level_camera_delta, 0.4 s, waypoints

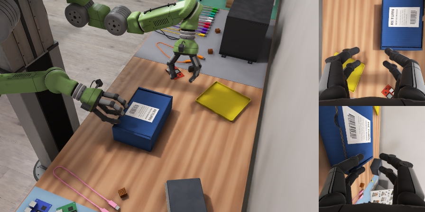R -120 758 689, 88 42 -23, 39 -91 -14, 36, tips 18 -26 147, 18 26 147, -18 26 146, -18 -26 147. L 114 719 858, -5 90 -43, -93 11 34, 58, tips 18 37 146, 18 -37 146, -18 -37 147, -18 37 146. Base. Camera 891, 2 72 69, 100 -3 0

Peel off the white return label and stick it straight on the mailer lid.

R497499501t500501500i500500500m500500500r500500500 L500502499500500500499t500500500i500500500m500500500r500499500 B500500500
